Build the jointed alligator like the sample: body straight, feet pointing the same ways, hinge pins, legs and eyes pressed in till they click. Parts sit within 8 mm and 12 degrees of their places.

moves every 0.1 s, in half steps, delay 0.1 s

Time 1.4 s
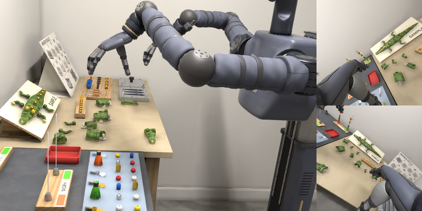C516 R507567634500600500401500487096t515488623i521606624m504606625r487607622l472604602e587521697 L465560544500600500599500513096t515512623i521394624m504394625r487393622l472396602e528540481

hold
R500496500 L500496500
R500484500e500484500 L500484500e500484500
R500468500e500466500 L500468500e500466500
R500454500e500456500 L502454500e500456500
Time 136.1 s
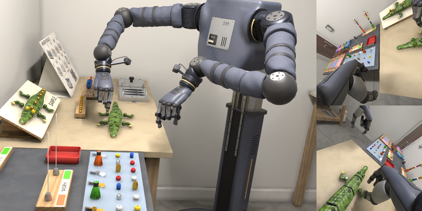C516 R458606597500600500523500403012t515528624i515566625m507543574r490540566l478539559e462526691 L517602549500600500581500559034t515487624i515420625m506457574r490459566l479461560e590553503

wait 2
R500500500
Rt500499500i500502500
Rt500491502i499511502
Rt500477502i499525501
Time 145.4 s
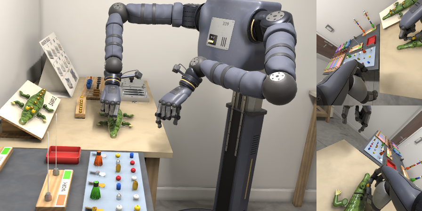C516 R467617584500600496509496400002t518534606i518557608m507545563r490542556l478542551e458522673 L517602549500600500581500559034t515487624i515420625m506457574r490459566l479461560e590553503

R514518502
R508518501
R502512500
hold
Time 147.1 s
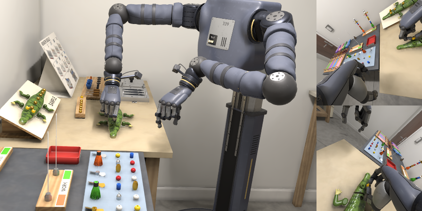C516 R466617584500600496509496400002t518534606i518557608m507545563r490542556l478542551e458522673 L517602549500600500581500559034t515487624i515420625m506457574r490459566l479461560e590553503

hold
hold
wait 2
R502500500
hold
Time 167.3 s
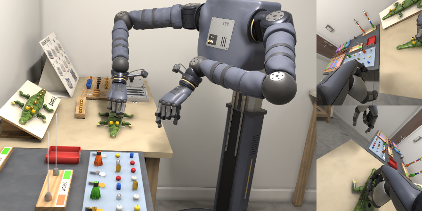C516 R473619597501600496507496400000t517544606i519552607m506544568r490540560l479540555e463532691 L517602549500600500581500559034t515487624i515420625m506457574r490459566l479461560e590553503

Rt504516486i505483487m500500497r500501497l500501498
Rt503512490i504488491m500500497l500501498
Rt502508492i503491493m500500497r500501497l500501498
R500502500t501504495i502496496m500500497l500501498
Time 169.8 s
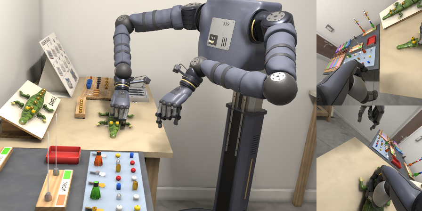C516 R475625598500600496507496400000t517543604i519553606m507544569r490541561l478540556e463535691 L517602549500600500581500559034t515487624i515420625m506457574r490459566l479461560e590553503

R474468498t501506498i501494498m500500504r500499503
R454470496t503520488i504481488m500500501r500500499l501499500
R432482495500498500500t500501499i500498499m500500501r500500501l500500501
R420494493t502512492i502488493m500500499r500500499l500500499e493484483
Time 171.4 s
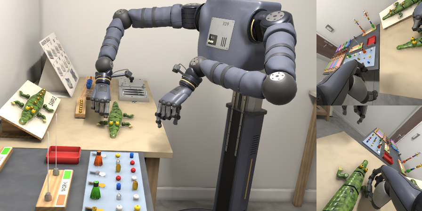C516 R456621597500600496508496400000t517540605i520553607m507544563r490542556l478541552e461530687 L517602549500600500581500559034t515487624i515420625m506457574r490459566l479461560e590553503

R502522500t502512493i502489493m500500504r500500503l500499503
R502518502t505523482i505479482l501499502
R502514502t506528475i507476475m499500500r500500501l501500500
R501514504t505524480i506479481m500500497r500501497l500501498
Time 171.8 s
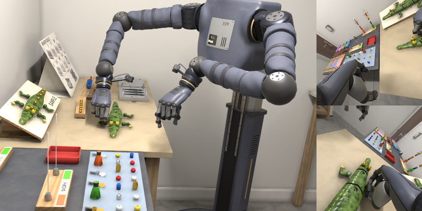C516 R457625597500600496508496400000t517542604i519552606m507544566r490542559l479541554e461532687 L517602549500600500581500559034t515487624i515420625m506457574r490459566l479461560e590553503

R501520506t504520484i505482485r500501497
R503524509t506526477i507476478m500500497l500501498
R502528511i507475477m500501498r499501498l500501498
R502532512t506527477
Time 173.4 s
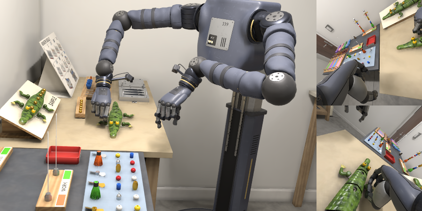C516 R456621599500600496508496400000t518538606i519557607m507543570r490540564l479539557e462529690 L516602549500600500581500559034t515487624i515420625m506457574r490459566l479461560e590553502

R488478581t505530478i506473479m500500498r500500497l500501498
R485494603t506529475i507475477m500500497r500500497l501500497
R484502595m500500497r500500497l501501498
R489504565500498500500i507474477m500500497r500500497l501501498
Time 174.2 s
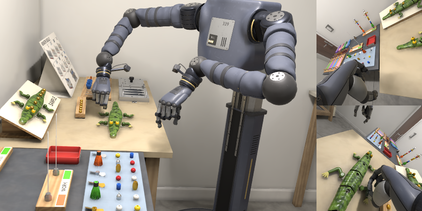C516 R453619623500600496509496400000t518544606i519553607m507544565r490540559l479540553e471528710 L517602549500600500581500559034t515487624i515420625m506457574r490459566l479461560e590553503

Rt502509492i503491494m500500497r500501497l500501498
Rt501504495i502496497m500500497l500501498
R502500500t500499498i501501500m500501497r500501497l500501498
R506506503t500498499i501502501m500502499r500501499
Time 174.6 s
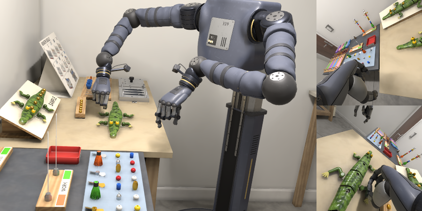C516 R453619623500600496509496400000t518542605i520553606m507544561r490541556l478542551e471528710 L517602549500600500581500559034t515487624i515420625m506457574r490459566l479461560e590553503

R509514506m500501502r499501501l500500501
R509522508m500500505r499500503l501499503
R507526505t502512493i502489493m500499506r500500504l501498504
R504522503t500498502i499501501m499499511r500498510l501497508
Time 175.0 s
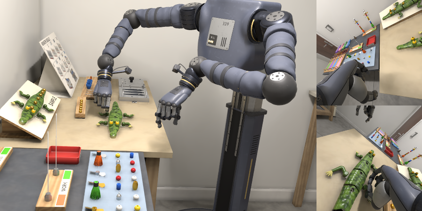C516 R454623624500600496509496400000t518542604i519553606m507544565r490542558l479541553e471530710 L517602549500600500581500559034t515487624i515420625m506457574r490459566l479461560e590553503

R502518502t499497502i500502502e497506493
R501516504t500496501i500503501m500500504r500499504l500499503e497504493
R503522507500500498500m500500498r500501498l500501498e499508496
R505528509t502509495i502491495r500500497
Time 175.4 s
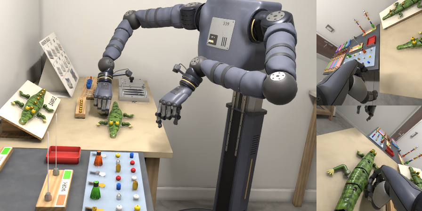C516 R455625624500600495508495400000t517541602i520554605m506544572r490540564l479539558e471531709 L517602549500600500581500559034t515487624i515420625m506457574r490459566l479461560e590553503

R504532511t504520487i504481487m500500497r500500497l501501498
Rt505526481i506476481m500500497r500500497l501501498
Rt505524484i505477484m500500497l501501498
Rm500500497r500500497l500500498
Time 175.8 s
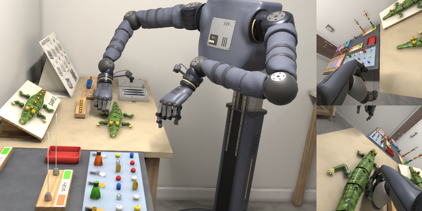C516 R455626624500600495508495400000t517543601i519554603m506544568r490540561l479540555e471531709 L517602549500600500581500559034t515487624i515420625m506457574r490459566l479461560e590553503

Ri506476483m500500497r500501497l500500498
R503526509t505524483r500500498
R501514504t504518490i504481490m500500501r500500501l500500501
R500500500t502503500i501495499m500501504r500498503l501499504
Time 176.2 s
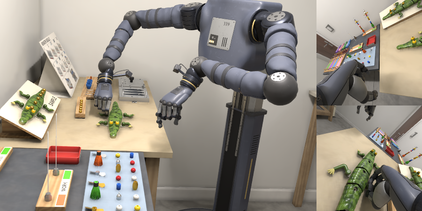C516 R455625624500600495508495400000t517543602i519554604m506544566r490541558l479540553e471531709 L517602549500600500581500559034t515487624i515420625m506457574r490459566l479461560e590553503

R500490500t500491504i499506503m500500504r500500506l500499503
R504478501t500500503i500499502m500500507r500500506l500499505
R522466502t500503500i500496499r500501504
R546464504t503518489i503483489m500500501r500501499l501500500
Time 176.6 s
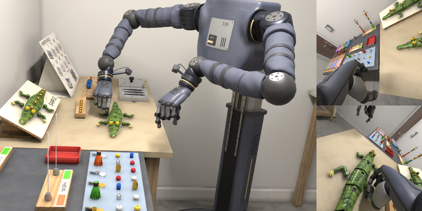C516 R457621624501600496509496400000t517541606i519554607m506543573r490540565l478539559e472528711 L516602549500600500581500559034t515487624i515420625m506457574r490459566l479461560e590553502

R564478505t505527478i506476479m500500497r500500497l501500497
R572494504t506528475i506475477e508486513
R554502503t506528475i506475477m500500497r500500497l501500498e503490507
R532504501i507474476m500500497r500500497l501501498
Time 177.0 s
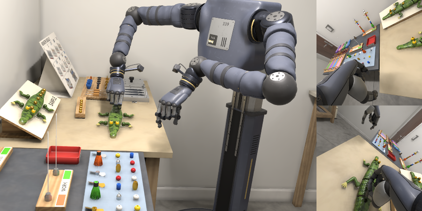C516 R470618625500600496509496400000t517544605i519553607m507544570r491540562l479539556e474525715 L517602549500600500581500559034t515487624i515420625m506457574r490459566l479461560e590553503

R514506500t506525478i506476480m500500497l500501498
Rt505521481i505479483m500500497r500500497l500500498
R500500500t504517485i505482487m500500497l500500498
Rt503513489i504486490m500500497r499501497l500501498
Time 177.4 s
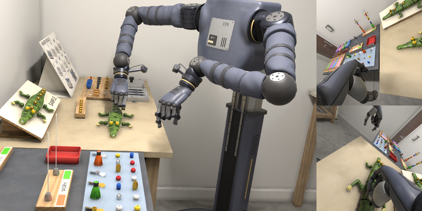C516 R472619625501600496509496400000t517544606i519553607m507544567r491540559l479540554e474525715 L517602549500600500581500559034t515487624i515420625m506457574r490459566l479461560e590553502

Rt502509492i503491494m500500497l500501498
Rt501504496i502496497m500500497r500501497l500501498
R500502502t501499499i501500500m500500497l500501498
R498502502t500498499i500502501m500501498r500501499
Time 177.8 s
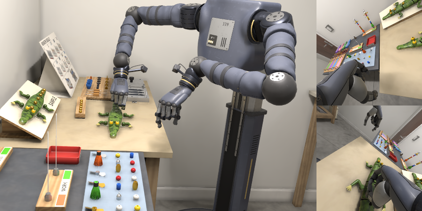C516 R472619625501600496509496400000t517542605i520553606m507544562r490541556l478541551e474525715 L517602549500600500581500559034t515487624i515420625m506457574r490459566l479461560e590553502

Ri500502501m500501502r499502501l500500501
Rm500500504r499501503l500499503
Rt502512493i502489493m500500505r500500504l501499504
Rt505523483i505479482r500499502l501499502
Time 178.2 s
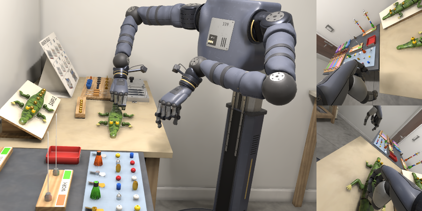C516 R471619626501600496509496400000t517541604i520554607m507544565r490542558l478541552e474525715 L517602549500600500581500559034t515487624i515420625m506457574r490459566l479461560e590553502

R504504501t506527476i507475476m500501500r500500499l501500500
R510510500t505524480i506479481m500500497r500501497l500501498
R512516500t504520484i505482485m500500497
R510524500t504516487i505485488m500500497r500501497l500501498
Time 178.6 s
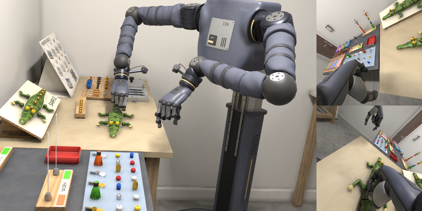C516 R473621626501600496509496400000t517543604i519553606m507545564r490543557l478541552e473526714 L517602549500600500581500559034t515487624i515420625m506457574r490459566l479461560e590553502

R506526501t503511491i504489492m500500497l500501498
R504520503t502507494i503493495r500501498
R501516504t501502497i502497498m500501497r500501498l500501498
R501518506t500498500i500502501r500501498
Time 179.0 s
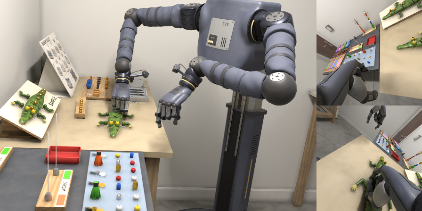C516 R474625626501600496509496400000t518543603i523552605m507545561r490543555l478542550e472528713 L517602549500600500581500559034t515487624i515420625m506457574r490459566l479461560e590553502

R502524511502500500500t501510494i497493496m500501501r499500500l500500501
R500528512t505520486i502482487m500499503r500499502l501499502
R500530512t507526480i505475481
Rt507524483i506477484
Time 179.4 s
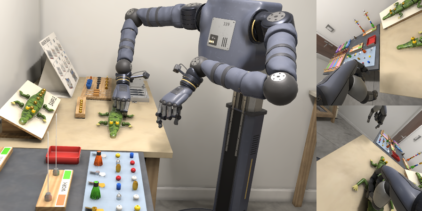C516 R474626626500600495509495400000t516543601i519554603m507545562r490543556l478542551e472528713 L517602549500600500581500559034t515487624i515420625m506457574r490459566l479461560e590553503

Rt506523487i505478487m500500501
R498528512t501497505i499505504m499499512r500498510l501497509
Rt501498505
hold
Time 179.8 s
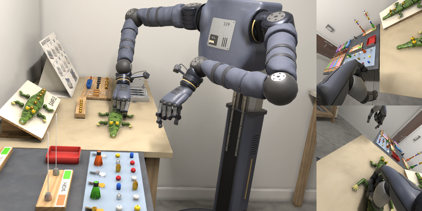C516 R474626626500600495508495400000t516544601i519555604m506543569r490541561l479539555e473528713 L517602549500600500581500559034t515487624i515420625m506457574r490459566l479461560e590553503

R499520508t502486506i498507505m500500502l500500502
R500506502t502483507i498507506m500500501
R500492498t503482508i498508507
R498480500t502485507i498507506
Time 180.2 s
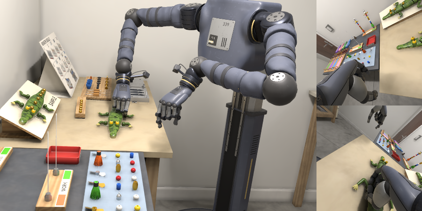C516 R474625626501600496509496400004t518534605i518562609m506543574r490541566l479539560e473528713 L517602549500600500581500559034t515487624i515420625m506457574r490459566l479461560e590553502

R494470501500506500500t502484504i499505500
R484460497500516500500t500494500i500503498
R468466495500532500500t498502498
R453482490500546500500t498506498i500500499
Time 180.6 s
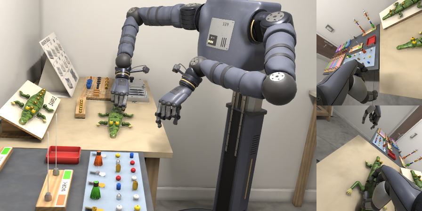C516 R470618625500600496496496400017t519523608i517567609m506543575r490541566l479539560e475526717 L517602549500600500581500559034t515487624i515420625m506457574r490459566l479461560e590553502

R439496490500558500500t499505498e510528504
R429500488500568500500e507538497
R423502489500574502500
R421500485500576502500
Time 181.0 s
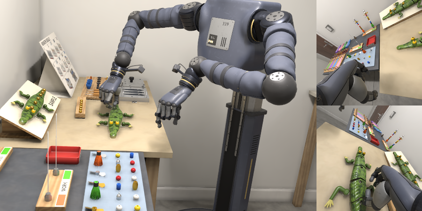C516 R456617623499600497451497413013t518527606i517566608m506543575r490541566l479539560e476533717 L517602549500600500581500559034t515487624i515420625m506457574r490459566l479461560e590553503

R421498485500578502500
R421500485500576502500
R425500486500574500500
R431500488500568500500e477530443
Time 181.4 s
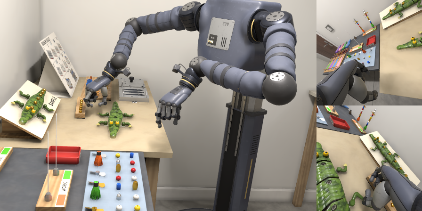C516 R439617620497600498412496453013t518527606i517566608m506543575r490541566l479539560e473541708 L517602549500600500581500559034t515487624i515420625m506457574r490459566l479461560e590553503

R443500490502556500500e479522446
R461500491502538500500
R479500494500522500500
R492500499500510500500
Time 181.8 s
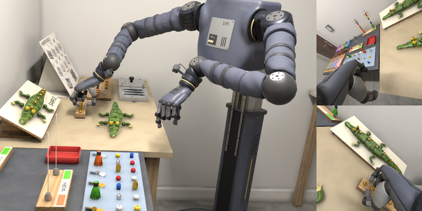C516 R430617618497600499402496482013t518527606i517566608m506543575r490541566l479539560e470544700 L517602549500600500581500559034t515487624i515420625m506457574r490459566l479461560e590553503

hold
hold
hold
R492508497
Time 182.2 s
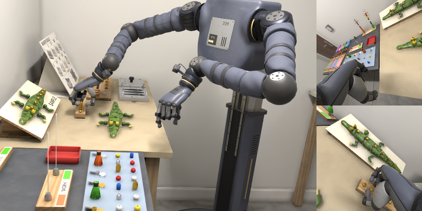C516 R429617618497600499401496483013t518527606i517566608m506543575r490541566l479539560e470545699 L517602549500600500581500559034t515487624i515420625m506457574r490459566l479461560e590553503

R487518494
R489526494
R495530495500500502500
R498524498
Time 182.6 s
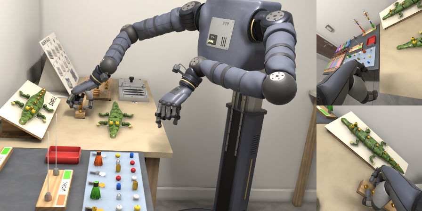C516 R427622617496600499402496483013t518527606i517566608m506543575r490541566l479539560e469547697 L517602549500600500581500559034t515487624i515420625m506457574r490459566l479461560e590553503

R500514500
R502506500
Rt499499500i500499499
Rt500501499i501496498m500500498r500500499l500500499
